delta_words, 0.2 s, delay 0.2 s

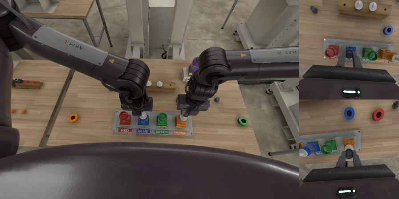R 159 539 223, 0 100 0, 100 0 -4, 21. L -44 537 242, 1 97 24, 100 0 -4, 21. Base. Head 2 62. Camera 694, 0 88 47, 100 0 0

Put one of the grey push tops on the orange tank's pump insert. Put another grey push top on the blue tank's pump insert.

R left 2 up 1 tipaway 0 close 21 L right 11 up 3 near 12 tipaway 0 close 21 B500500500
